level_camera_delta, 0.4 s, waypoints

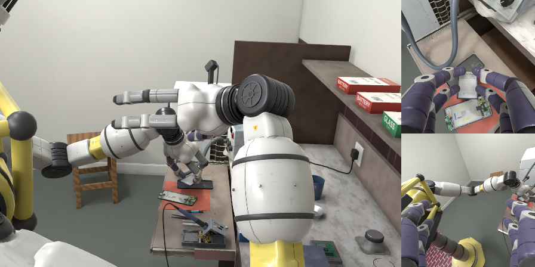R -87 352 973, -66 38 64, 75 34 57, 202, tips 29 -117 235, 29 116 235, -29 116 235, -29 -116 235. L -2 827 1613, 32 85 42, 79 1 -61, 14, tips 29 21 231, 29 -18 230, -29 -35 235, -29 34 235. Camera 920, 2 37 93, 100 -4 0

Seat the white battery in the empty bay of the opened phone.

R500500500500500500500 L479500469498553500499t500500500i500500500m500517495r500482495
